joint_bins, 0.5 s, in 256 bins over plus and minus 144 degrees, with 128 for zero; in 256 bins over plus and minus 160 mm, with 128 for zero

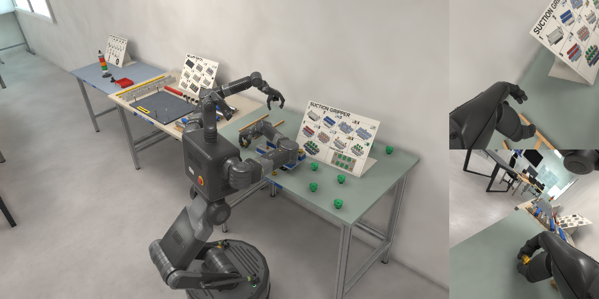R joints 87 -7 -90 74 110 -46 -41, 373 264 869, -5 20 -98, -32 92 21, 5, tips 15 36 123, 23 55 125, 6 57 125, -10 42 58, -22 41 53. L joints 108 48 -84 80 87 -70 14, 617 265 1043, 0 0 -100, -94 33 0, 53, tips 15 -13 124, 23 -81 125, 7 -81 125, -10 -40 66, -21 -39 59. Torso joints 226. Base. Camera -577 -1288 2066, 39 74 -55, 85 -52 -11

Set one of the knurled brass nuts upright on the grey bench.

127 128 129 128 128 129 127 2 128 129 128 128 127 128 128 128 129 128 128 129 128 128 129 128 128 128 128 128 128 128 142 128 128 128 128 128 128 128 128 128 128 128 128 128 128 128 128 128 128 128
